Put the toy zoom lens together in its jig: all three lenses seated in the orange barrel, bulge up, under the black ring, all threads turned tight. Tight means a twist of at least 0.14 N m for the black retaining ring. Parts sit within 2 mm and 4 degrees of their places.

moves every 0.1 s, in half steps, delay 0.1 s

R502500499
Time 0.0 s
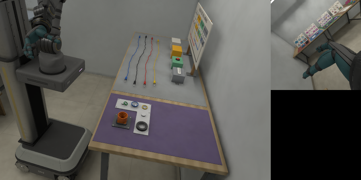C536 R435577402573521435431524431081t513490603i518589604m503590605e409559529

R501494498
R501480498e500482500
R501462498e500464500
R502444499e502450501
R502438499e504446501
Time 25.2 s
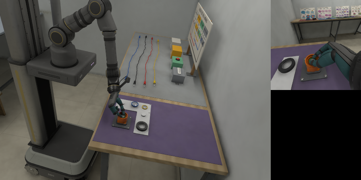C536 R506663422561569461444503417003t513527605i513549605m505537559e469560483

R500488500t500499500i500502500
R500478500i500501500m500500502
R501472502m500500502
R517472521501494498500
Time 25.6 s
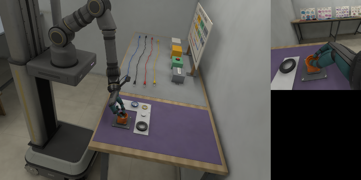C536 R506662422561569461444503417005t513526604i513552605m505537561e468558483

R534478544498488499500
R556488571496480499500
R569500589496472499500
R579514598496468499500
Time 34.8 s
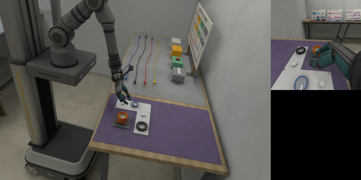C536 R514659446566571474464500407011t513523605i513556605m506536562e466554490

R530538558497482495500
R525530538499488498500
R516520519
hold
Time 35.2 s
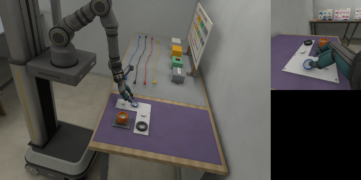C536 R518665455569569479472500404011t513523605i513556605m506536562e470559492

hold
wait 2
R510506494t500494500i500505500
R519514493501500498500t500492500i500507500
R521520491
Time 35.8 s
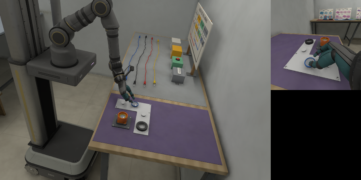C536 R519666455569569480472500404015t513520605i513559605m506537562e471561492

R514520493
R507514498
hold
hold
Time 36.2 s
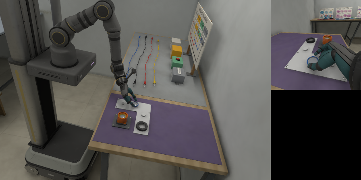C536 R521669454570569480472500404022t513515605i513563605m506537562e474564492

hold
hold
Rt500507500i500495500
R499502498
Ri500495500
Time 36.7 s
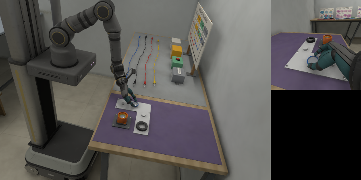C536 R521669454570568480472500404018t513518605i513561605m506537562e474564492

Rt500506500i500495500
Ri500501500
Rt500502499i500498499
Rt500505498i501494498m500500499
R501500498m500500497
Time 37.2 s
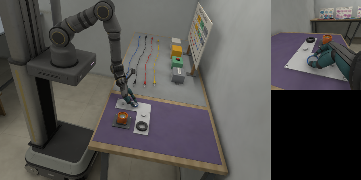C536 R521669454570568480472500404014t513522605i513559605m506537561e474564492

R500496500t499504499i500495499
R501490498m500500497
R496476493500502500500
R491460479501506502500
R480446457501514504500
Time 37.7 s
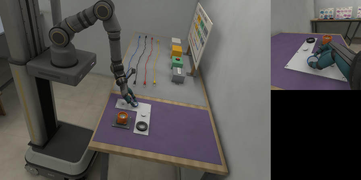C536 R521667453570568480472500404014t512521605i513559605m506537558e472561491

R469438432503522505500
R456444408502530507500
R450458393504534507500
R449478389504534509500
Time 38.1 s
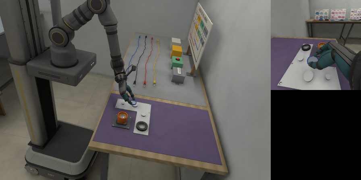C536 R516658442565571472460501408014t512521605i513559605m506537558e465554488

R451492396504530507500
R459504414502522507500
R469512438501514504500
R483510464501508502500
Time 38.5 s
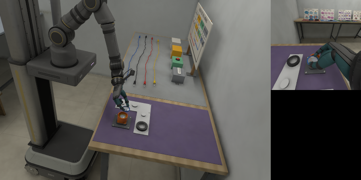C536 R508657425556574464446500416014t512521605i513559605m506537558e464554483

hold
R497502495500502500500
hold
hold
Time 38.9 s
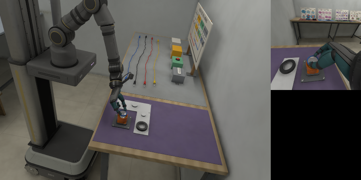C536 R506658422555575463444501417014t512521605i513559605m506537558e464555482

hold
R502504501502500501500
R502510501504500501500
R502514501
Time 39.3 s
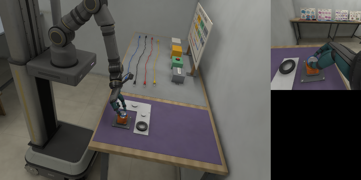C536 R506659422555575463443501418014t512521605i513559605m506537558e464555482

R502516499
R502514499
R500512500
R500506500
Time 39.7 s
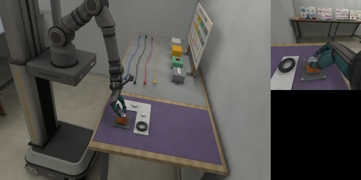C536 R506661422555575464443501418014t512521605i513559605m506537558e466556481

hold
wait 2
R501500498t500498500i500501500m500500501
Rt500488501i500511501m500500502
R501498498t500481500i500518500m500499503
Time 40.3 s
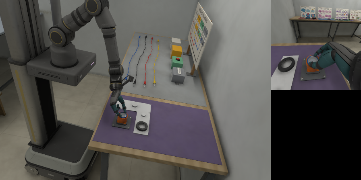C536 R506661422555575464443501418015t512521605i513559605m506537558e466557481

R500494500t500480500i500519500m500500504
R500488500t500487499
R500478500t500495500i500504500
R501472498499496502500t500499500
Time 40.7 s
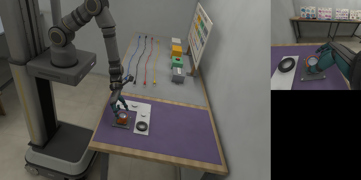C536 R506661422555575464443501418042t512502605i513577605m506536562e466556481

R507470496491484510500i500499500
R514474493483470518500
R523478492472454528500
R529484491466442532500
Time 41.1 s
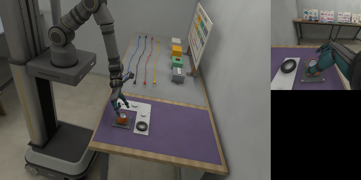C536 R508656422554577465452493412043t512501605i513577605m506537563e464554483

R532488490466436534500
R532492490466432534500
R532496490468430535500
R532498490468428535500
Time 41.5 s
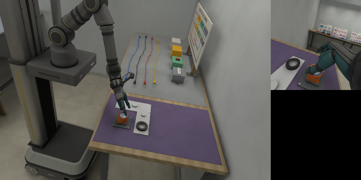C536 R512654421550580468484472405043t512501605i513577605m506537563e465555483

R530500489470428533500
R530502489472426534500
R528504489477426533500
R530506489479424534500
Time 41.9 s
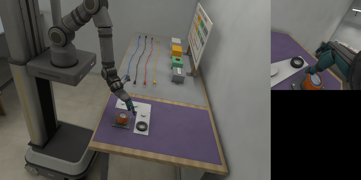C536 R517654419546585473530457415043t512501605i513577605m506537563e465556480

R528508489481424532500
R528508489483424533500
R528510489487424532500
R528510489489426532500
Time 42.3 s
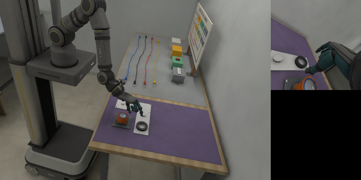C536 R522656418539590481570458442043t512501605i513577605m506537563e463557473

R526512488492430531500
R523512490494432530500
R523514490496434530500e508534463
R524518488498432531500e522548471
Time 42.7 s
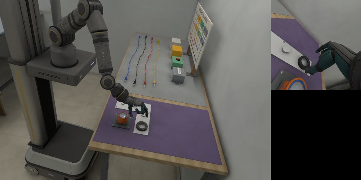C536 R527658417527596491594472483043t512501605i513577605m506537563e461561464

R525526490499430533500
R525532490501430535500
R520534493501436533500
R514532493502448530500
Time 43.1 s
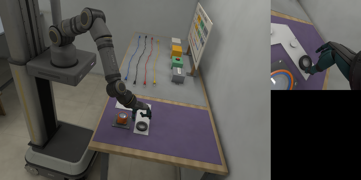C536 R531662415511599498597490521043t512501605i513577605m506537563e468573460

R509522498501466519500
R504512499
hold
hold
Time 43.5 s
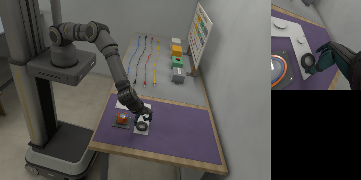C536 R532666415500600500592500540043t512501605i513577605m506537563e470581458

hold
R500512500
R499524502500502500500
R499530502
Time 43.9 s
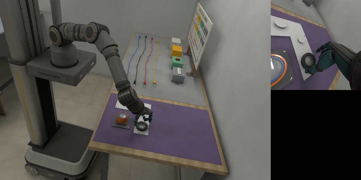C536 R532667415500600500592500540043t512501605i513577605m506537563e470581458

R500526500
R500516500
hold
R500502500
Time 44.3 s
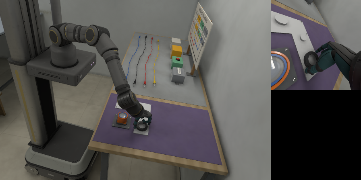C536 R532671415500600500592500539043t512501605i513577605m506537563e471584457

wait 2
Rt500503500i500495500
hold
Rt500503500i500495500
Rt500503500i500495500
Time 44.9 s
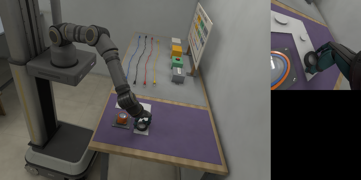C536 R532671415500600500592500539038t512504605i513572605m506537563e471584457

Ri500495500
Rt500499500i500499500
Rt500503500i500496500m500500499
Rt501510500i501491500m500500497
R500496500t501514500i501487499
R500490500m500500497
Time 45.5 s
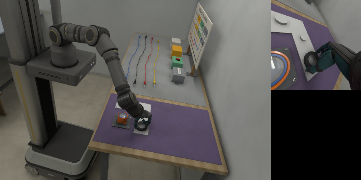C536 R532671415500600500592500539035t513505605i513569605m506537560e471584457

R496478501t501514499i501486498m500500497
R489464503
R475448508500502500500m500500497
R457436513500504500500
